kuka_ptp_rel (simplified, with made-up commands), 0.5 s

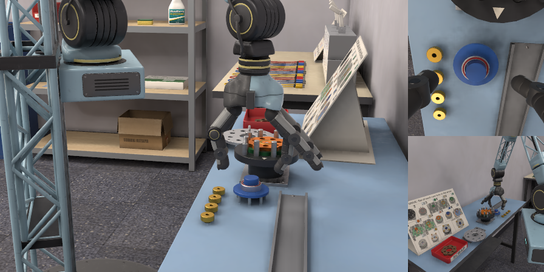R joints 61 29 2 121 -1 29 -34, 339 -471 82, 0 0 -100, 91 -41 0, 88, tips 0 -58 176, 30 124 157, 0 54 178, -30 124 157. Torso joints 485. Camera 21 -1410 426, 22 93 -28, 97 -23 0

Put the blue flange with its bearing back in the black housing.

PTP_REL {A1 -0.10, A2 2.24, A3 -0.14, A4 0.02, A5 -0.05, A6 -2.25, A7 0.02}
GRIP(52.3)
SET_thumb({thumb_x 0.0, thumb_y 14.8, thumb_z 0.0})
SET_middle({middle_x 0.0, middle_y -13.0, middle_z 0.0})
